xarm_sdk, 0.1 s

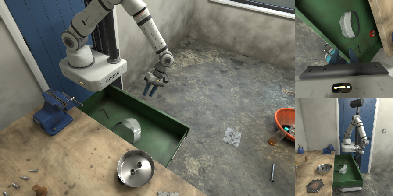R 18 489 203, 44 -17 -88, 72 -53 46, 32. Camera 592 849 868, -59 -37 -72, -57 82 4
arm.set_servo_cartesian([17.8, 488.5, 203.5, 152.5, -6.5, 57.1])
arm.set_gripper_position(246)

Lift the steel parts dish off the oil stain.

arm.set_servo_cartesian([51.1, 499.4, 224.1, 155.9, -12.7, 50.0])
